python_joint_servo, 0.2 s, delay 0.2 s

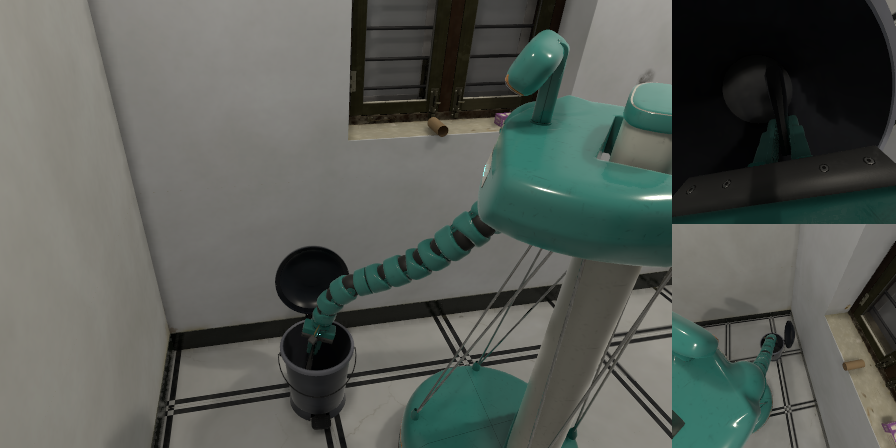R joints -34 14 3 5 5 -17 88, 625 94 239, 21 11 -97, 85 47 24, 15. Torso joints 376. Camera -69 1003 1457, 47 -71 -52, -83 -56 1
arm.servo_j([-0.588, 0.252, 0.056, 0.089, 0.092, -0.291, 1.543])
arm.gripper.move(0.015)
torso.move(0.376)

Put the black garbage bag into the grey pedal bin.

arm.servo_j([-0.582, 0.244, 0.052, 0.106, 0.085, -0.305, 1.550])
torso.move(0.332)
